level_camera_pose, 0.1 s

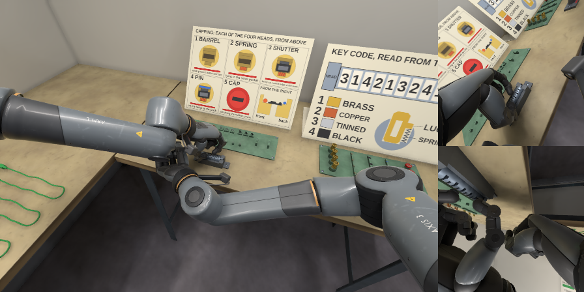R -142 404 415, -29 -46 84, -59 78 22, 0, tips 38 63 102, 25 42 64, 6 40 65, -13 37 59. L -31 470 416, 0 100 0, -74 0 -67, 5, tips 17 -31 107, 25 -61 109, 6 -44 74, -13 -40 66. Base. Head 6 46. Camera 1322, 0 72 69, 100 0 0
R465601354471454584441578522000t500500500i500500500m500500500r500500500 L492618354500600500426500433005t500500500i500500500m500500500r500500500 B500500500 E500500

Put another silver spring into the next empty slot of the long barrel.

Rt499501499i500500499 L492617354500600500426500433005t500501500
